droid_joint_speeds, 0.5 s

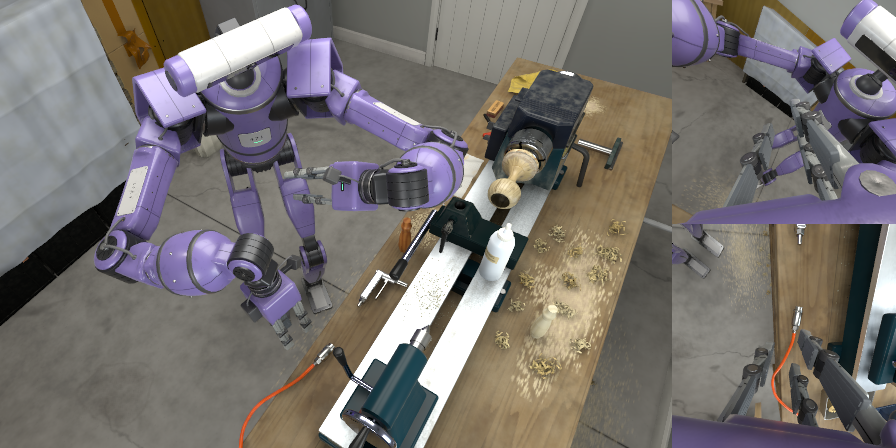R joints 93 47 -44 96 -106 101 -55, 631 -34 146, 14 13 -98, 88 44 18, 30. L joints 87 60 -25 95 -32 101 -13, 442 68 369, -64 -64 -42, -70 26 66, 31. Torso joints 423. Camera 1079 -7 1050, -60 13 -79, 28 96 -6

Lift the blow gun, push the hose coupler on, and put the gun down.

[0.03, -0.06, -0.09, -0.09, -0.08, -0.02, -0.07, 0.76, -0.10, 0.31, -0.23, 0.37, -0.71, -0.18, 0.32, 0.76, 0.000]
